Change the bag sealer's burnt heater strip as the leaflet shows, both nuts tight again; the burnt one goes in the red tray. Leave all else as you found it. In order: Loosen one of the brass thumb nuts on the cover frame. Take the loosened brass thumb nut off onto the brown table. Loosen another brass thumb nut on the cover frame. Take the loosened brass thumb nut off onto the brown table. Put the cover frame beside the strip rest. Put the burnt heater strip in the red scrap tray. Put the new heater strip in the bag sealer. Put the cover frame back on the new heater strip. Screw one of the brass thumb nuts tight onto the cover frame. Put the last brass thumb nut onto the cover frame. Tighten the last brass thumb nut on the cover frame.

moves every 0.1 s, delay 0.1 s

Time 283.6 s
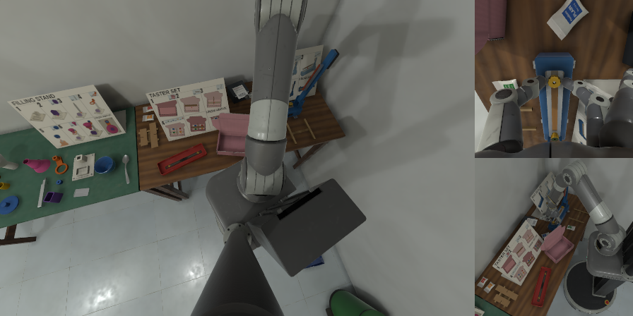C569 R536705413500600500460500591029t500473676i530623658m500525678r470621660e527553359

R500500499499447501500i500501499r500502498
R500500500500447500500
R500500500500447500500i500502498
R500500499500447500500t500504500m500497500r500501499
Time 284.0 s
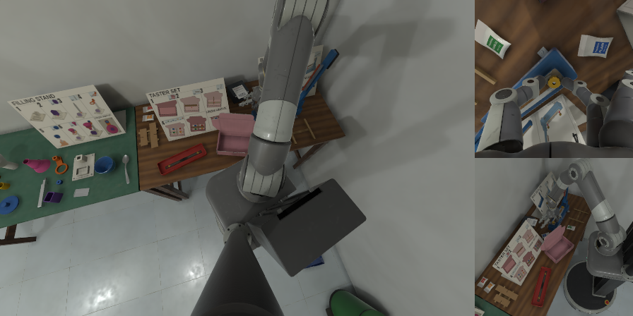C569 R535705413500600500405500530029t500473676i530623659m500525678r470624658e537554358

R500500500500447500500t500502500i500501499r500500501
R500500500500450500500t500505499i500499501m500492498r500496504
R500500500500470501500t500501500i500502498m500499500r500499500
R500500500500495501500t500505498i500501499m500494498r500499501
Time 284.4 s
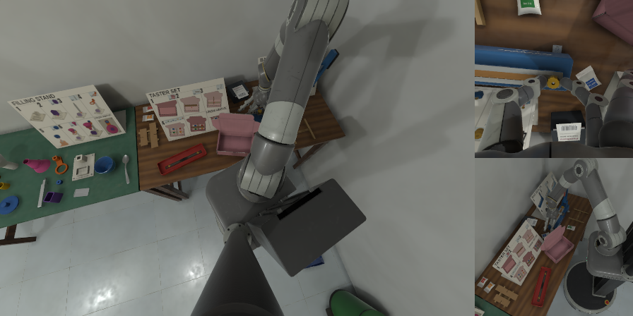C569 R536705413500600500410500456023t500475676i530622660m500521677r470623659e544555356

R499500500500523500500t500509497i500497502m500489496r500497502
R499500500500546499500t500511496i500493506m500485494r500494505
R499499500500555500500i500492506m500486495r500492506
R500499500500556500500t500511497i500494504m500486495r500492506e475497503
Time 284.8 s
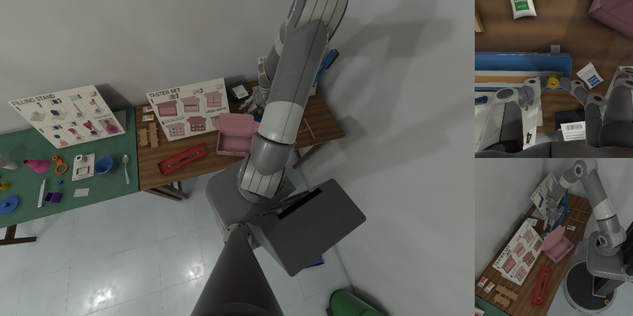C569 R536705413500600500401500488020t500476675i530616664m500520677r470619662e540554357

R500499500500556500500i500495503r500492506
R500499501500555499500t500510497i500493504m500485495r500492505
R501500500500555499500i500492505
R501500500500555500500i500492505r500497502
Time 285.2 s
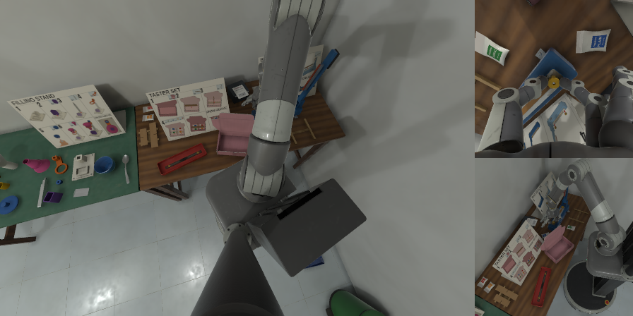C569 R535705413500600500427500569020t500477675i530608669m500520677r470609670e530553359

R501499500500555500500t500509497i500493504r500496502
R502500500499555500500
R502500499499555500500
R502500498500555499500m500486495r500497502
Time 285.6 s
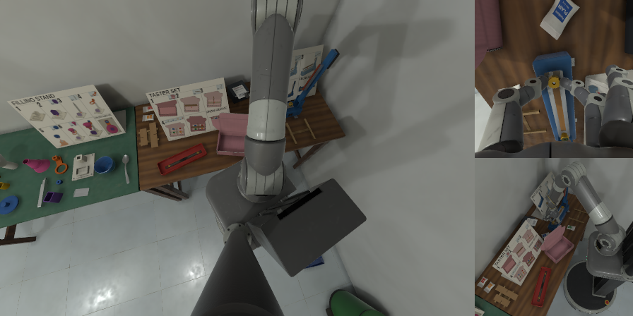C569 R536705413499600500516500599020t500477675i530599675m500521677r470602673e518554360

R502500498500555499500t500508497i500499500r500496502
R502500498500555500500r500497501
R502500497499555500500i500498500r500499500
R502500497499551500500i500497501r500498500
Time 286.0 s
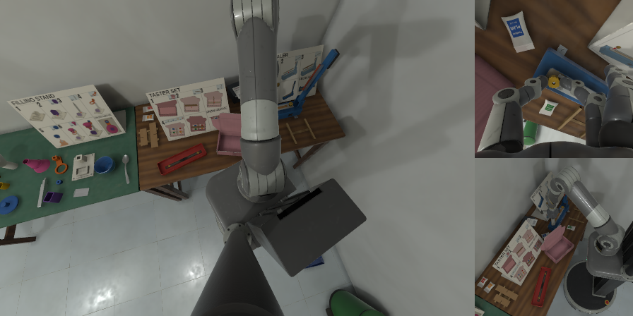C569 R536705413499600500586500551020t500477675i530598675m500520677r470598675e507557361

R501500497500531500500i500497501r500497501
R501500497500510500500
hold
hold
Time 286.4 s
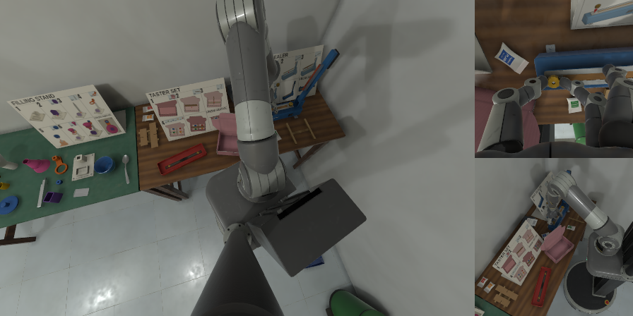C569 R536705414499600501599501515020t500476675i530595676m500520677r470596676e503558362

Rt500512496m500483494
Rt500517493i500501500m500476489
R501500496499503500500t500518493m500475489
R500500496499521500500t500519493i500499500m500474489
R500500496499536500500r500499501
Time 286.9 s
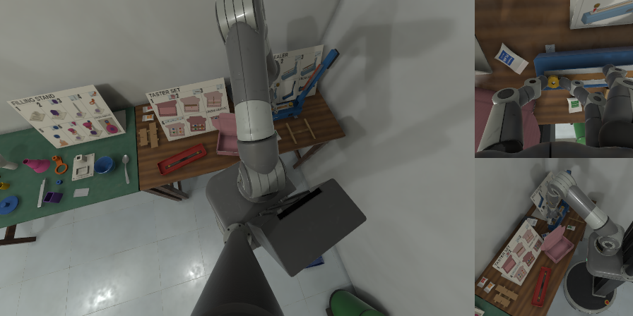C569 R536705413499600500599500512019t500477675i530596676m500519677r470596676e502558362

R500500496499526500500
hold
hold
R500501495499521500500
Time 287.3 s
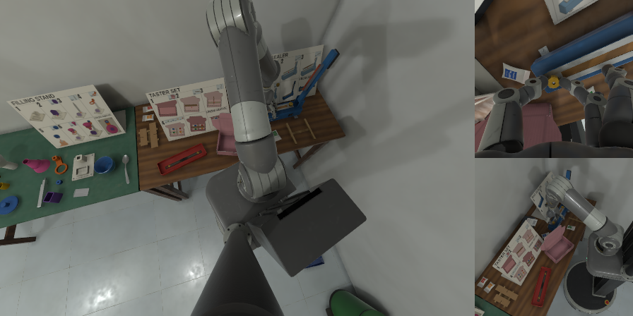C569 R536705413499600500597501477019t500477675i530594676m500520677r470595677e497560362

R500501495499539500500
R500500495499527500500
R499501495499509500500
hold
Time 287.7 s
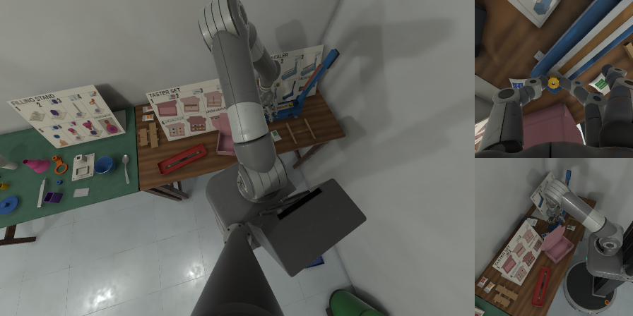C569 R536705413499600500582501443019t500477675i530594676m500519677r470595677e492563362

hold
R498501494499521500500
R498501494499539500500
R499501496499527500500
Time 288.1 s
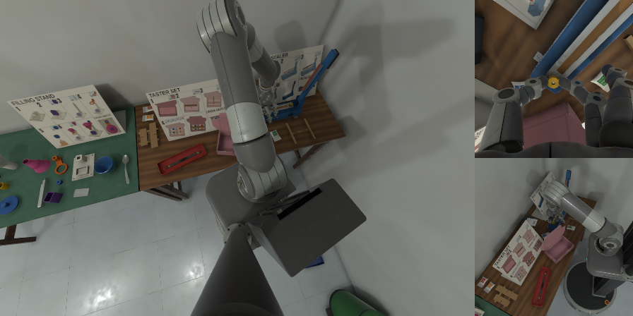C569 R536705413499600500567501426019t500477675i530594676m500519677r470595677e488565362

R500502497499509500500
hold
hold
R500500500500500500500
